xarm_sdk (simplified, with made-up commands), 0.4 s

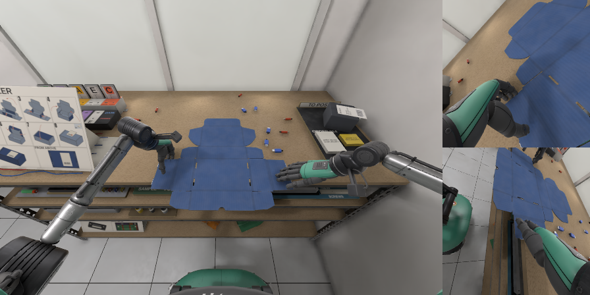R 386 -296 834, -11 -19 -97, 50 84 -22, 30, tips 56 104 75, 27 144 97, 6 154 102, -18 145 97, -40 123 85. L 495 207 844, -24 1 -97, -97 7 24, 70, tips 15 -4 125, 21 -90 125, 4 -90 125, -12 -90 122, -28 -91 108. Base. Head 0 42. Camera 120 0 1334, 68 0 -73, 0 -100 0
right.set_servo_cartesian([386.3, -296.2, 834.4, -167.1, 0.3, 149.3])
right.set_gripper_position(265)
right.move_thumb(55.8, 103.8, 74.6)
right.move_index(26.8, 143.6, 96.9)
right.move_middle(5.6, 153.8, 101.6)
right.move_ring(-17.7, 144.6, 97.3)
right.move_little(-40.2, 122.9, 84.8)
left.set_servo_cartesian([494.7, 207.1, 844.5, 166.4, -0.1, -93.9])
left.set_gripper_position(624)
left.move_thumb(15.3, -4.2, 124.8)
left.move_index(20.7, -89.8, 125.3)
left.move_middle(3.9, -89.6, 125.4)
left.move_ring(-12.4, -90.0, 121.6)
left.move_little(-27.9, -91.3, 108.1)
base.move(0.0, 0.0, 0.0)
head.move(0.1, 42.0)

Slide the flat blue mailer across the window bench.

right.set_servo_cartesian([383.8, -296.8, 830.6, -165.3, -0.1, 149.7])
right.set_gripper_position(238)
right.move_thumb(55.4, 103.5, 74.8)
right.move_index(26.9, 143.7, 96.7)
right.move_middle(6.2, 148.3, 107.6)
right.move_ring(-18.0, 144.9, 97.9)
right.move_little(-40.0, 122.3, 85.7)
left.set_servo_cartesian([497.3, 204.9, 856.3, 165.8, -0.2, -93.9])
left.set_gripper_position(617)
left.move_thumb(15.4, -4.1, 124.8)
left.move_index(21.7, -87.6, 125.2)
left.move_middle(4.0, -88.8, 125.5)
left.move_ring(-12.4, -90.3, 121.6)
left.move_little(-27.8, -91.1, 109.0)
base.move(0.0, -0.1, 0.0)
